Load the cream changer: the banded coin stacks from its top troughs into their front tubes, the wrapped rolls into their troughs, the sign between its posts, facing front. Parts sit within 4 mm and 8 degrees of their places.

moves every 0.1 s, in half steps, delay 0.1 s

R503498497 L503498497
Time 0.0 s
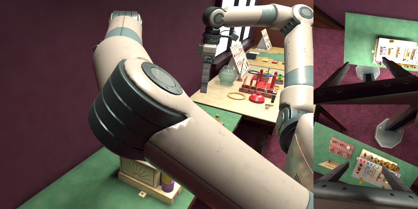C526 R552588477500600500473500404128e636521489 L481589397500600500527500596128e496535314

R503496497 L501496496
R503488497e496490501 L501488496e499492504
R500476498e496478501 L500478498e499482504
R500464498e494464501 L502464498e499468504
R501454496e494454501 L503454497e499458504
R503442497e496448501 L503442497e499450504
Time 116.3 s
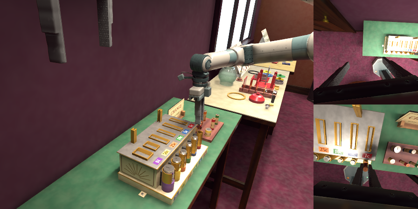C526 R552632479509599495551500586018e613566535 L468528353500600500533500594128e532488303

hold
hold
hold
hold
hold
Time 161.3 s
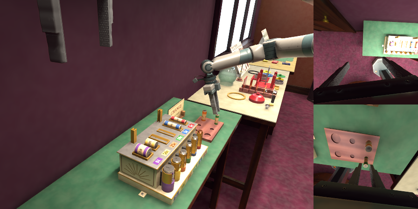C526 R590652547529594483551500586031e651560550 L468528354500600500533500594128e532488303

hold
hold
R500516498
R500536498
R503552497e477522491
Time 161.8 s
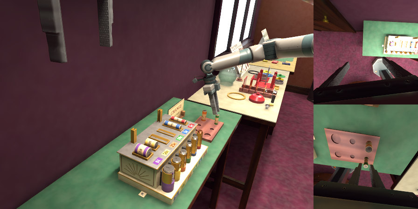C526 R590654547529594483551500586031e651560550 L468528354500600500533500594128e532488303

R503558497
R503554497
R502546498
R500530498
hold
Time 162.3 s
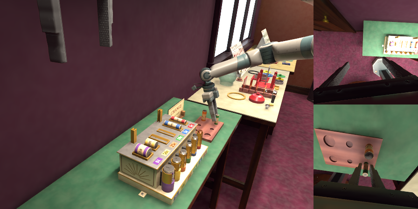C526 R590664547529594482551500586031e648565548 L468528354500600500533500594128e532488303

hold
R502500498500500500469
hold
hold
hold
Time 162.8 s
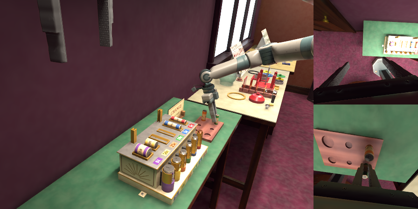C526 R590666546529594482551500586017e647566548 L468528354500600500533500594128e532488303

hold
hold
hold
R502498498
hold
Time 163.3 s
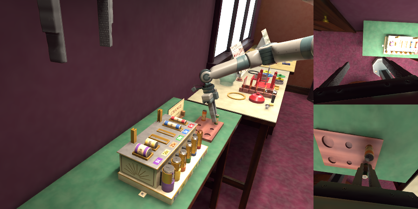C526 R590666546529594482551500586017e647566548 L468528354500600500533500594128e532488303

R504498499
hold
hold
hold
hold
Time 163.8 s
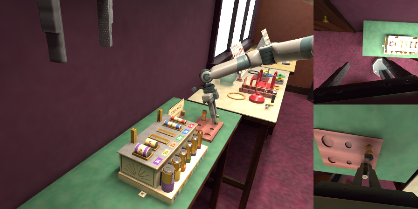C526 R590666547529594482551500586017e647566548 L468528354500600500533500594128e532488303

R502472498503500503500
R499442496507500508500
R489408485512500519500
R477392472516500528500
R455394451521500535500
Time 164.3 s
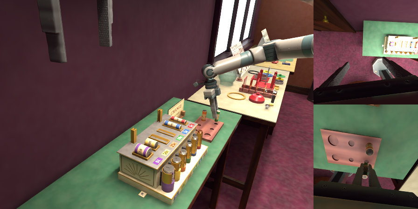C526 R589657546524596487551499586017e652562550 L468528354500600500533500594128e532488303

R437408431522500538500
R420420415522500540500
R412428407520500539500
R410432404520500539500e466500497
R410436404520500539500e454506494
